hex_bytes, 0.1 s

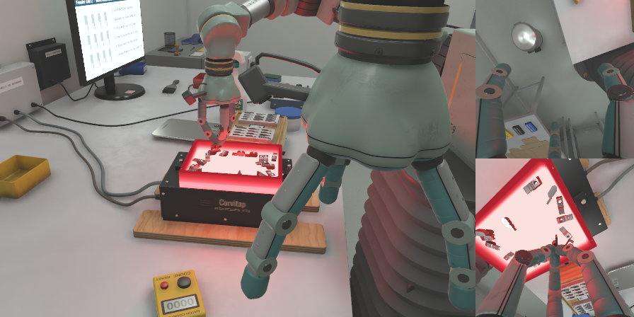R -35 341 789, 0 100 0, -34 0 94, 0, tips 0 -7 147, 6 6 147, -8 4 147. L 90 191 232, 0 100 0, 5 0 100, 142, tips 0 82 147, 71 -41 147, -71 -41 147. Base. Camera 517, 1 45 89, 100 -2 0

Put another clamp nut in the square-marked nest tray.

7BC878802801801A4EFF580080C7F27F37F37F380D7F37F3800800800800800800000800800800800800800800800800800800800
